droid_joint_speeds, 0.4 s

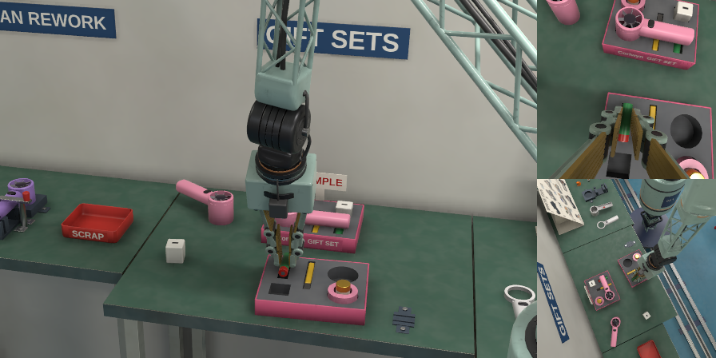R joints 35 47 128 68 -17 -17, 523 -456 70, 1 -34 -94, -100 -6 1, 16. Torso joints 191. Base. Camera 283 893 890, 18 -88 -43, -98 -21 1

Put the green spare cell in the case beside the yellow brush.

[0.00, 0.02, 0.00, -0.06, -0.01, 0.06, 1.00, 0.000, 0.000, 0.000, 0.000]
